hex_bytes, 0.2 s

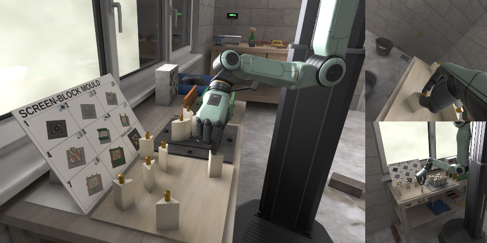R 102 355 635, -1 100 -3, -42 -3 -91, 0, tips 20 41 148, 22 67 150, 8 52 82, -13 48 73. Base. Camera 466, 1 40 92, 100 -2 0

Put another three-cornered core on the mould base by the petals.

800800800800800800FFF8008008008008008008008017E68008087EC800800800
